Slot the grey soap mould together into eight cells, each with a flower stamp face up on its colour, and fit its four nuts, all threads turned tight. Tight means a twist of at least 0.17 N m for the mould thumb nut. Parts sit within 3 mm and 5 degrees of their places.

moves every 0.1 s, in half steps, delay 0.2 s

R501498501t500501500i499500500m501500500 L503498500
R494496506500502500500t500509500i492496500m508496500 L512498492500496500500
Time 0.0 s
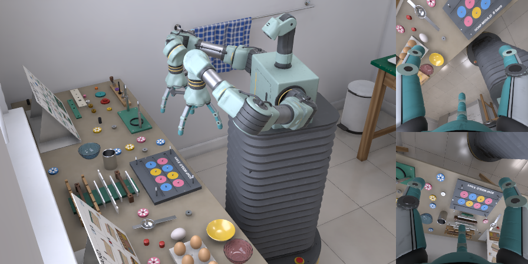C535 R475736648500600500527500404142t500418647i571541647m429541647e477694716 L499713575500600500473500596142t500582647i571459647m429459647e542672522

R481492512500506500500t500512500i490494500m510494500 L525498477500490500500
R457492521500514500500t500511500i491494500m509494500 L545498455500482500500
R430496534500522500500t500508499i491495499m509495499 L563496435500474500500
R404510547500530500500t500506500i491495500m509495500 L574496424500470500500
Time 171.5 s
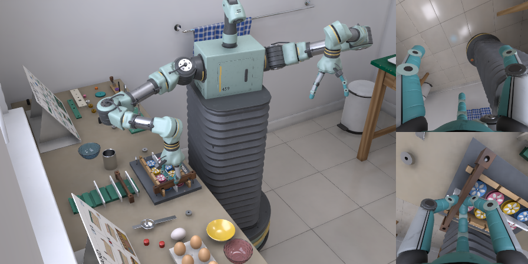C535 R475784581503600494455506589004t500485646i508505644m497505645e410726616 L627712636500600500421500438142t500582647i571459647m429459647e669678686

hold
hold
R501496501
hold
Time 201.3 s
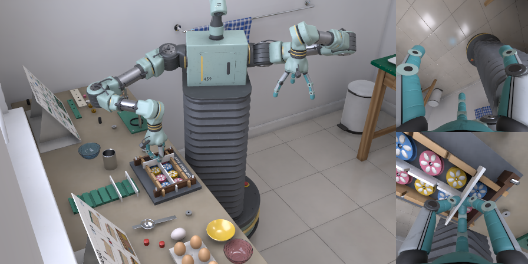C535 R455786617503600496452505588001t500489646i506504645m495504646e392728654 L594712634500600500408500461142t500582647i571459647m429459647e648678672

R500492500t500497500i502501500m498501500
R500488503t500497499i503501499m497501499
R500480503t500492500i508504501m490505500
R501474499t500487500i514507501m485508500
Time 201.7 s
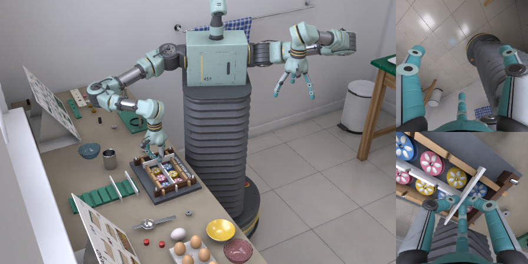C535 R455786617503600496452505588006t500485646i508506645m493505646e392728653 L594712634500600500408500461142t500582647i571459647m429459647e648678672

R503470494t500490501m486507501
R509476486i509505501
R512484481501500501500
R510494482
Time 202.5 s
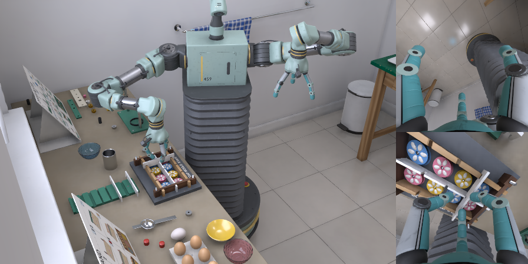C535 R457781613502600497452504588037t500473647i522513646m477513647e394725650 L594712634500600500408500461142t500582647i571459647m429459647e648678672

hold
hold
R501500501
R501504501
R501508501
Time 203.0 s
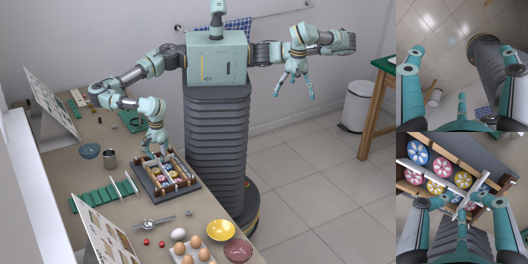C535 R457781613502600497452504588037t500473647i523513646m477513647e394725649 L594712634500600500408500461142t500582647i571459647m429459647e648678672

R500510503
R499512501
R499512501
R499512501m499500500
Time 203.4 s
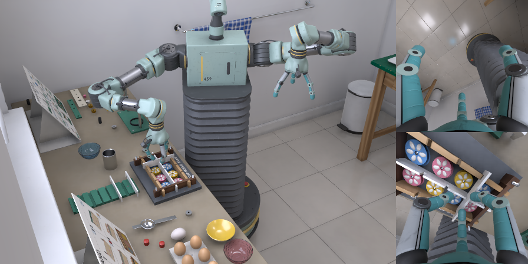C535 R457782613502600497452504588037t500473647i523513646m477513647e394726649 L594712634500600500408500461142t500582647i571459647m429459647e648678672

R500512503
R499516501m497501501
R499518501m496501502
R497518500m495501503
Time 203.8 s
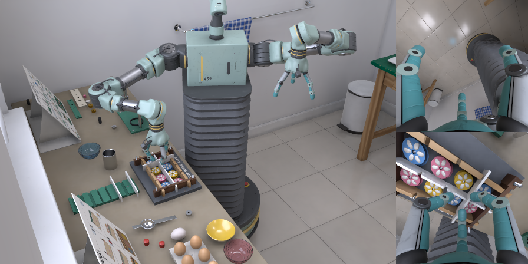C535 R457784613502600497452504588036t500473647i523513646m479513645e394727650 L594712635500600500408500461142t500582647i571459647m429459647e648678672

R500510500m498500501
hold
Ri501500501
Rm500500501
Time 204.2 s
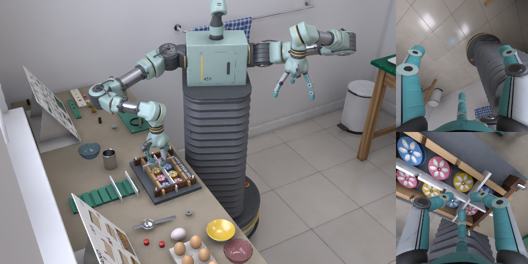C535 R457786613502600497452504588038t500473647i523513646m476514646e395728650 L594712634500600500408500461142t500582647i571459647m429459647e648678672

hold
R497492500500502500500t500502499i500499500m500499500
R494474497500506500500t500507498i493496498m507496498
R481462485500522500500t500514495i485491493m515491493
R458460468500546500500t500519492i477487488m523487488
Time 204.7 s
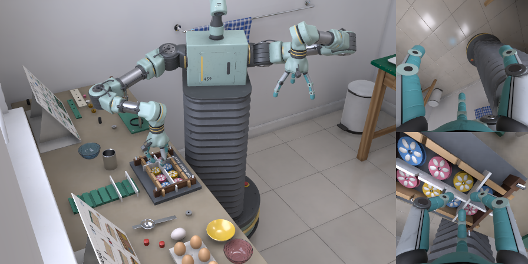C535 R457786613502600497453503588037t500474647i523513646m476514647e395728650 L594712634500600500408500461142t500582647i571459647m429459647e648678672

R431472444501576501500t500497502i503502502m498501502
R407486425501602501500
R392494412503618500500
R385498408503626500500
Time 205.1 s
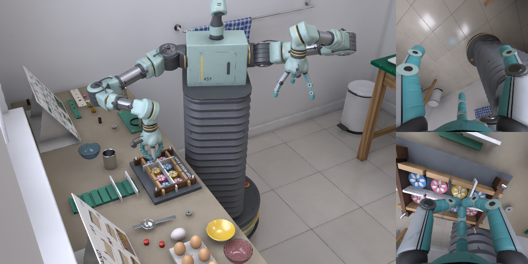C535 R449780606501600497482503598010t500485643i510506642m489506642e393725651 L594712634500600500408500461142t500582647i571459647m429459647e648678672

R386498409503624500500
R393500414500618500500
R409508427500602500500
R429520443500580500500e528522474
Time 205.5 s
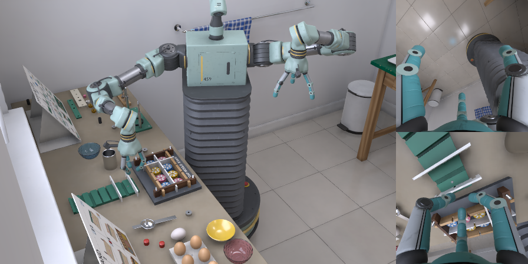C535 R428780590500600500555500583030t500477647i520512646m480511646e393725651 L594712634500600500408500461142t500582647i571459647m429459647e648678672

R453530462500552500500
R476534481499528501500
R492526494499510501500
hold
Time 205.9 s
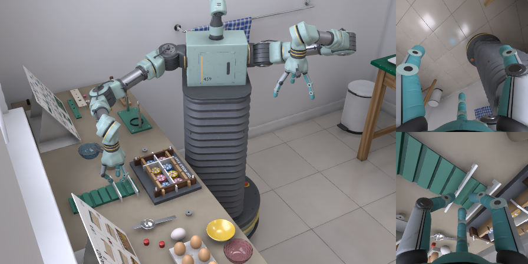C535 R416784580501600501587499549030t500477647i520512646m480511646e396728648 L594712634500600500408500461142t500582647i571459647m429459647e648678672

R501502501
hold
hold
hold
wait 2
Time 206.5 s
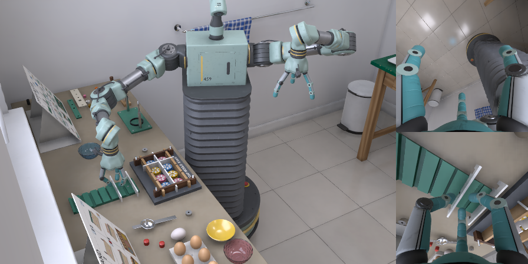C535 R416787579500600500588500547030t500477647i520512646m480511646e397730648 L594712634500600500408500461142t500582647i571459647m429459647e648678672

R500508503t500506500i496498500m504498500
R500520503
R500528503t500506500i496498500m504498500
R501526501t500506500i496498500m504498500
R500516500t500506500i496498500m504498500
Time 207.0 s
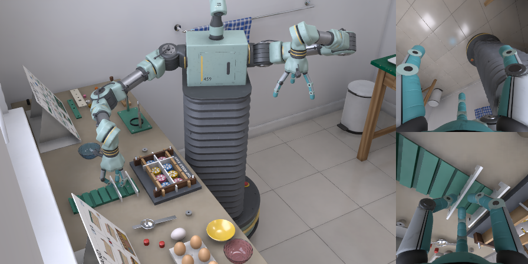C535 R416789579500600500588500547023t500482647i517510646m483510647e397731648 L594712634500600500408500461142t500582647i571459647m429459647e648678672

Rt500506500i496498500m504498500
R499500501t500506500i496497500m504497500
Rt500506500i496497500m504497500
Rt500501499i498499500m505497500
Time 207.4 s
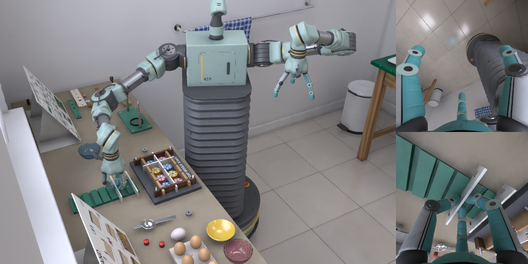C535 R415793579500600500588500547012t500488647i513508647m487508647e398733648 L594712634500600500408500461142t500582647i571459647m429459647e648678672

Ri501500500m505496500
Rm506496499
Rt500511496i491494495m508494495
Rt500519491i481489489m516490488
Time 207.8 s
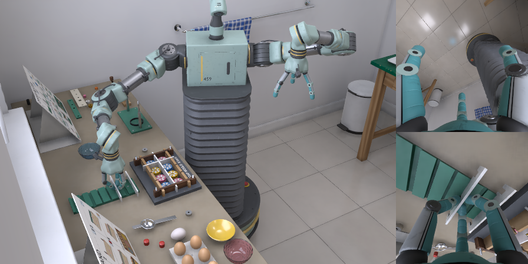C535 R415793579500600500588500547009t500488647i512508647m490506648e398733648 L594712634500600500408500461142t500582647i571459647m429459647e648678672

Rt500524487i476486483m521486482
R500496503i481486486m519485484
Ri484486487m517484485
Rt500520488i484485487
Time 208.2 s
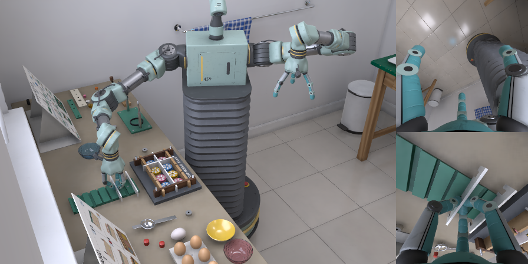C535 R415793579500600500588500547001t500491647i506507645m495506646e398733648 L594712634500600500408500461142t500582647i571459647m429459647e648678672

R503494503
hold
Ri485485488m516483485
hold
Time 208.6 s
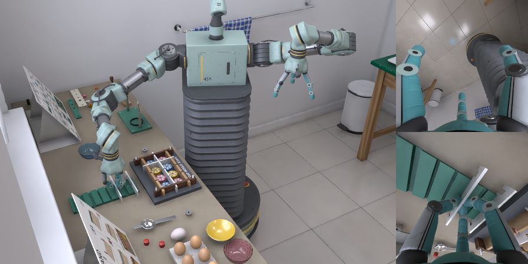C535 R415793579500600500588500547001t500491647i506506645m495506646e398733648 L594712634500600500408500461142t500582647i571459647m429459647e648678672

hold
R503490503t500521487i486484487m516482485
R503482503
R503464503
R501448504i486484488m515482485
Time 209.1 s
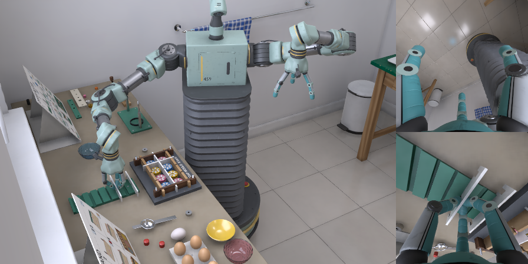C535 R415792579500600500588500547001t500491647i506506645m495506646e398733648 L594712634500600500408500461142t500582647i571459647m429459647e648678672

R507436507500492500500i481487486m519486484
R519436515500480500500
R547450527499454501500
R574466543499430501500
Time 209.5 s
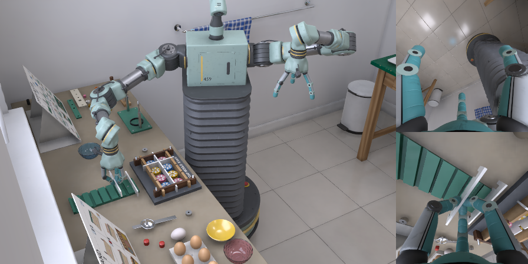C535 R416785579500600500588500548001t500491647i506506645m495506645e397729648 L594712634500600500408500461142t500582647i571459647m429459647e648678672

R599482558499404501500
R614490565499390501500
R623496568497382500500
R621498570497382500500
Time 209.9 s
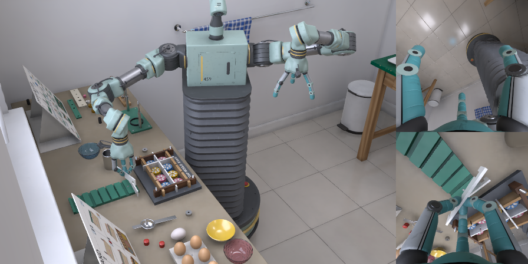C535 R427778586499600499564501577001t500491647i506506645m495506645e395725649 L594712634500600500408500461142t500582647i571459647m429459647e648678672

R614498565497388500500
R600498559497400500500
R582498549499418499500
R564500538499436499500
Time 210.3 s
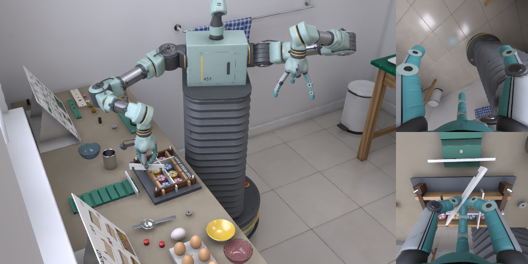C535 R448778597500600497497503600001t500491647i506506645m495506645e396724647 L594712634500600500408500461142t500582647i571459647m429459647e648678672

R540508525500460497500
R519516515
R506514506
R499506501500500500500
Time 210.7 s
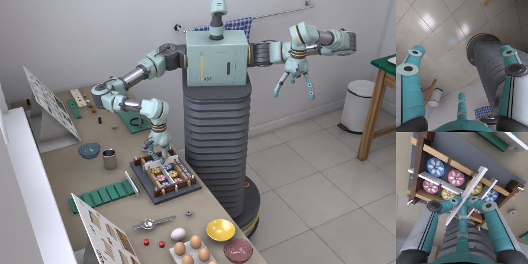C535 R461778604502600496455504589001t500491647i506506645m495506645e400724643 L594712634500600500408500461142t500582647i571459647m429459647e648678672

hold
hold
hold
hold
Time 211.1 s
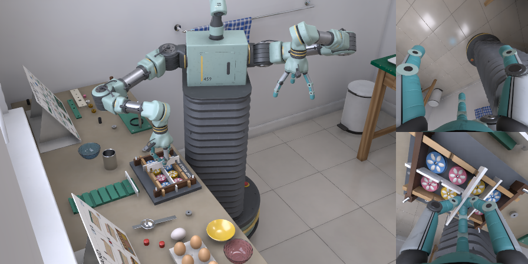C535 R462781605502600496453504588001t500491647i506506645m495506645e400725643 L594712634500600500408500461142t500582647i571459647m429459647e648678672

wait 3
R499498501
hold
hold
R500500500
R501504501499500501500
R501508501
R503510503
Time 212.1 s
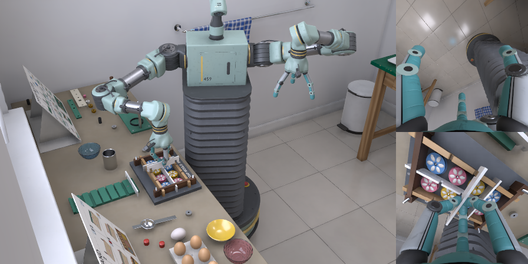C535 R461781605502600496453504588001t500491647i506506645m495506645e400725643 L594712634500600500408500461142t500582647i571459647m429459647e648678672

R501510501e503514500
R501510501e503514500
R499510501e501512501
R499510501e503510500
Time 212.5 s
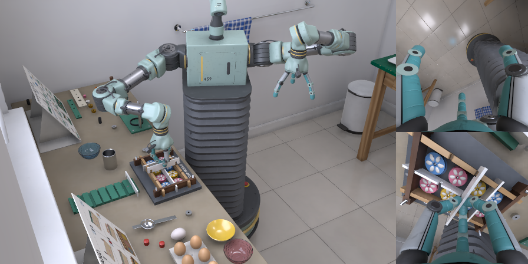C535 R462783605502600496453504588001t500491647i506506645m495506645e400726643 L594712634500600500408500461142t500582647i571459647m429459647e648678672

R499512501
R500512503
R500512503
hold
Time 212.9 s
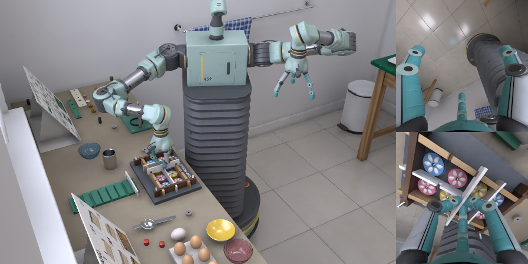C535 R462785604502600496453504588001t500491647i506506645m495506645e401728643 L594712634500600500408500461142t500582647i571459647m429459647e648678672

hold
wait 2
Rt500511495i490493494m510492493
R500500503t500501500i499500500m501500500
R500498503t500498500i501501500m499501500
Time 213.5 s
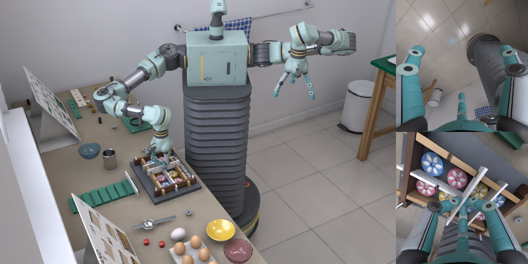C535 R462786604502600496453505588001t500491647i506506645m495506645e401729644 L594712634500600500408500461142t500582647i571459647m429459647e648678672

R500496503t500497500i502501500m498501500
R499490501t500497499i503501499m497501499
R500480500t500492499i508503500m493503500
R501472499t500485499i516507501m485506500
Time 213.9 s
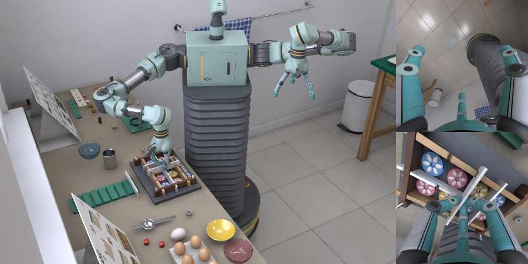C535 R462786605501600496453504588006t500489647i507508645m493508646e401729644 L594712634500600500408500461142t500582647i571459647m429459647e648678672

R503470497i515506502m486505501
R506476489i510504501
R508484482503500500500i504501501
R509492483
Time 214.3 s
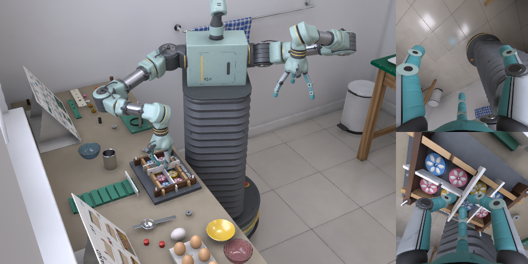C535 R462782604502600496453504588030t500476646i519513646m482512646e401727643 L594712634500600500408500461142t500582647i571459647m429459647e648678672

R505498490m499500500
hold
R500498500
hold
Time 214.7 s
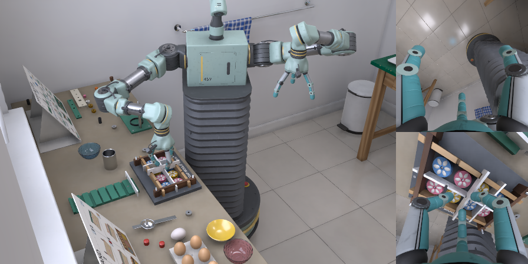C535 R463780601501600497453503588038t500473646i524514647m477514647e403726640 L594712634500600500408500461142t500582647i571459647m429459647e648678672

hold
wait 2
R500502503
R500506503
R500508503
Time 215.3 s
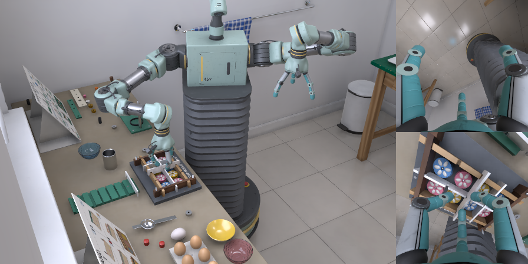C535 R463780601501600497453503588038t500473646i524514647m477514646e403726640 L594712634500600500408500461142t500582647i571459647m429459647e648678672

R499508501
R499510501i500499500
R499514501
R499514501
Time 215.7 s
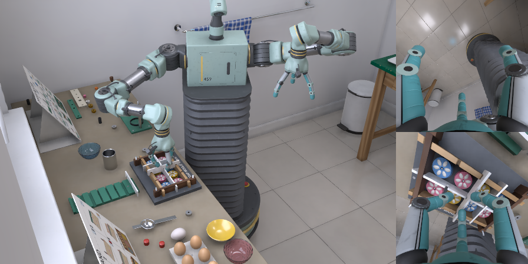C535 R463782601501600497453503588038t500473646i523514647m477514646e403726640 L594712634500600500408500461142t500582647i571459647m429459647e648678672

R500512503
R500512503
R500514503m497501502
R499516501
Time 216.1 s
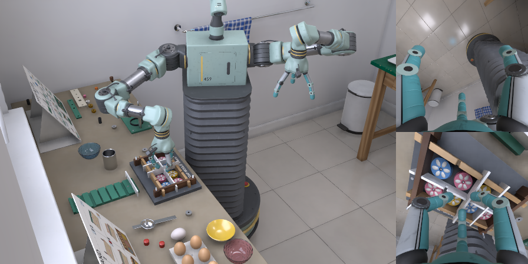C535 R463784601502600497453503588037t500473646i524513647m479513645e403727641 L594712634500600500408500461142t500582647i571459647m429459647e648678672

R499514501
R499504501
Rm500499500
hold
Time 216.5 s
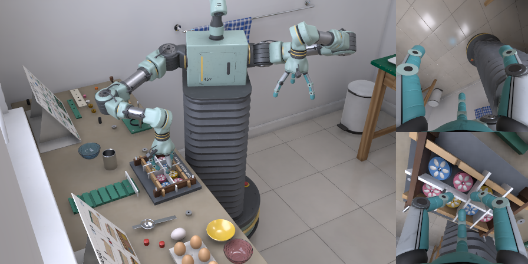C535 R463786601502600497453503588038t500473646i524513647m476514647e403729641 L594712634500600500408500461142t500582647i571459647m429459647e648678672

Ri500501500
hold
R499500501t500503500i497499500m503498500
R496486501500502500500t500502500i496498499m504498499
R490470498500512500500t500508497i488494495m512493495
R472460491500538500500t500515494i480489490m520489490
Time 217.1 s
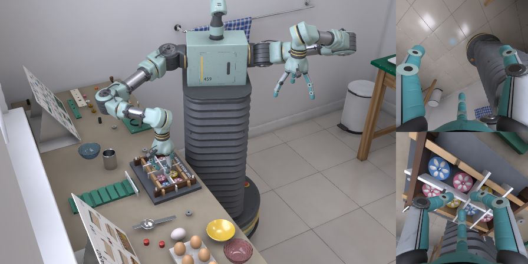C535 R463786601501600497453503588036t500474646i523513646m477513647e403729641 L594712634500600500408500461142t500582647i571459647m429459647e648678672

R452464482500566500500t500518492i478488488m522487488
R431478474501594501500t500497502i503502503m497502503
R422488470501608501500t500489506i514508508m486508508
R416496467503614500500t500488506
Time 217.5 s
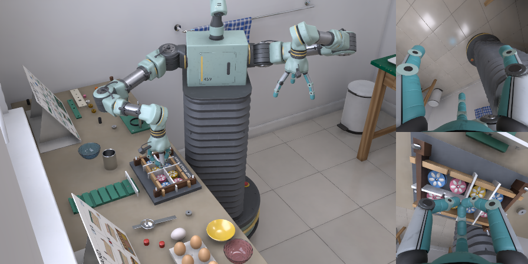C535 R458780599501600497477503597000t500489640i506502638m494502639e401726642 L594712634500600500408500461142t500582647i571459647m429459647e648678672

R415498465501616499500
R417502465501616499500
R420506468501612499500m499501500
R433518473501594499500
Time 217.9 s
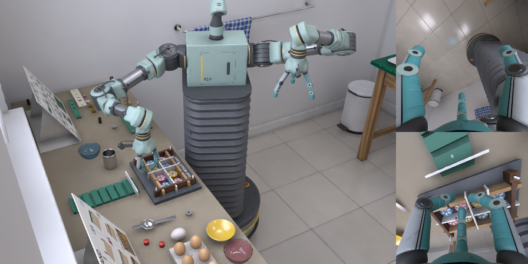C535 R443780592500600499546501589029t500477647i520511647m480511647e398727646 L594712634500600500408500461142t500582647i571459647m429459647e648678672

R447528479500572500500e504530507
R471532489500542500500
R486528497500520500500
R499518501
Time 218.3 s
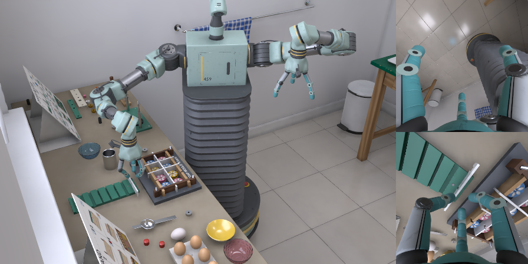C535 R431784587500600500586500552030t500477647i520511647m480511647e396730649 L594712634500600500408500461142t500582647i571459647m429459647e648678672

hold
hold
hold
hold
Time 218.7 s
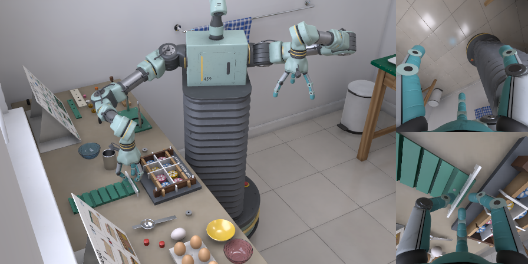C535 R431787587501600500588499547030t500477647i520511647m480511647e397734649 L594712634500600500408500461142t500582647i571459647m429459647e648678672

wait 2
R500508503499500501500t500505500i495498500m504498500
R500518503499498501500
R500526503t500505500i495497500m504498500
R500524500t500505500i495497500m505497500
R500516500t500505500i495497500
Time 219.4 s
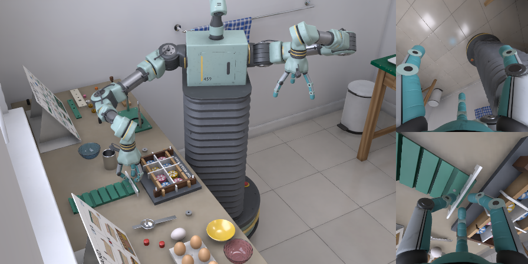C535 R431789587500600500588500548025t500480647i517510647m482510647e397734650 L594712634500600500408500461142t500582647i571459647m429459647e648678672

R499508501t500505500i495497500m505497500
Rt500505500i495497500m505497500
R497498500t500505500i495497500m505497500
Rt500501500i495497500m505497500
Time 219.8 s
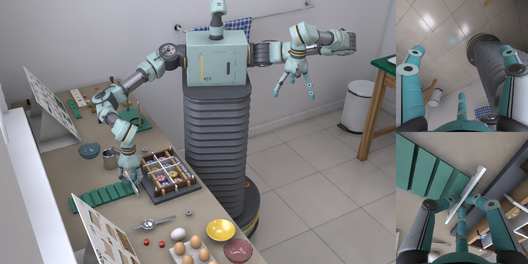C535 R431792587500600500588500548013t500486647i512507647m487508647e398736650 L594712634500600500408500461142t500582647i571459647m429459647e648678672

Ri494496499m501499499
Rt500506498i494496497m505497497
Rt500514493i487491490m513492491
Rt500521488i481487484m520487485
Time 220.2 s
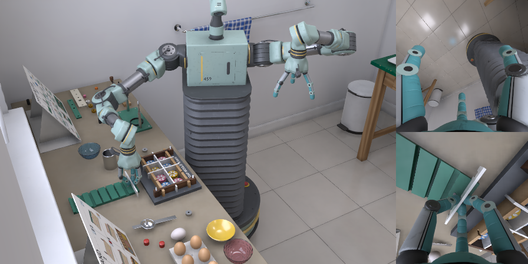C535 R430792587500600500588500548006t500487648i508506648m491506647e398736650 L594712634500600500408500461142t500582647i571459647m429459647e648678672

Rt500521487i478485481m522486483
Rt500520488
R500496503i479486483
R500492503
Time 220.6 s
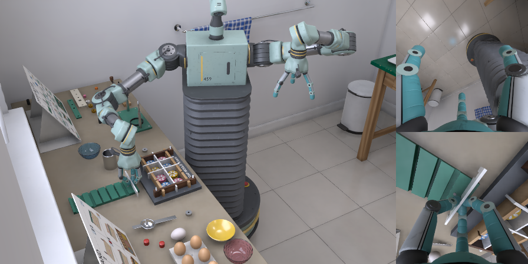C535 R430793587500600500588500548001t500490646i505505646m494505645e398736650 L594712634500600500408500461142t500582647i571459647m429459647e648678672

R500482503
R500464503
R504446504500496500500
R520430506500478500500
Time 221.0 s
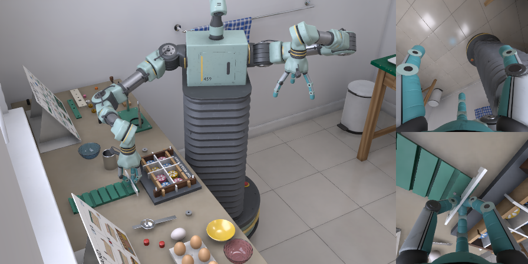C535 R430791587500600500588500548001t500490646i505505646m494505645e397736650 L594712634500600500408500461142t500582647i571459647m429459647e648678672

R541422508500452500500
R568432510499420501500
R589450515499396501500
R603472518497382503500
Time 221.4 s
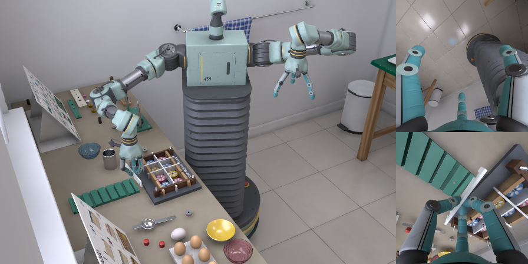C535 R434779588500600499578501563001t500490646i505505646m494505645e397730648 L594712634500600500408500461142t500582647i571459647m429459647e648678672

R606484518497376503500
R604494517496376501500
R599502517497380500500
R584512516499396499500e540506467
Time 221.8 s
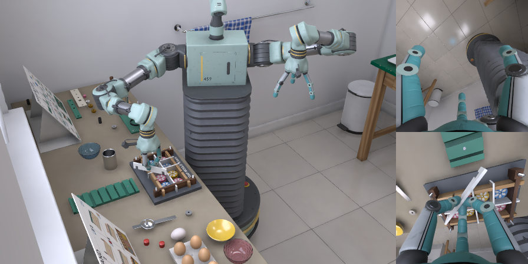C535 R452775590499600497517503598001t500490646i505505646m494505645e401724642 L594712634500600500408500461142t500582647i571459647m429459647e648678672

R568522513499418499500
R541528508499450499500
R518528505
R503520503
